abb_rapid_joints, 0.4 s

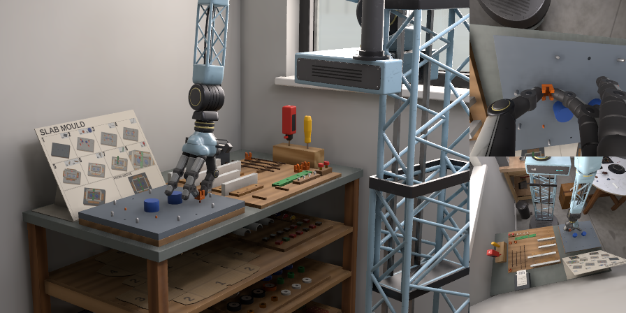R joints -23 62 9 117 27 0 -103, 495 307 941, -3 14 -99, -21 97 14, 15, tips 0 -20 175, 30 99 175, 0 18 177, -30 104 173. Torso joints 831. Base. Camera -1215 1608 1543, 75 -63 -23, -64 -76 -1
MoveAbsJ [-23.1,61.7,8.9,116.6,27.5,0.0,-102.6], vmax, fine, tool0;
g_MoveTo 14.5;
Set_thumb [0.0,-20.3,175.0];
Set_index [30.3,98.7,175.3];
Set_middle [0.0,17.6,177.0];
Set_ring [-30.3,104.4,172.6];
Set_torso [831.0];
Set_base [0.0,0.0,0.0];

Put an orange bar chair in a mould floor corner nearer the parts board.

MoveAbsJ [-24.8,62.4,7.6,116.2,27.9,-0.5,-101.9], vmax, fine, tool0;
g_MoveTo 0.4;
Set_thumb [0.0,-1.2,166.9];
Set_index [30.3,98.6,175.3];
Set_middle [0.0,-10.5,163.9];
Set_ring [-30.3,108.4,169.6];
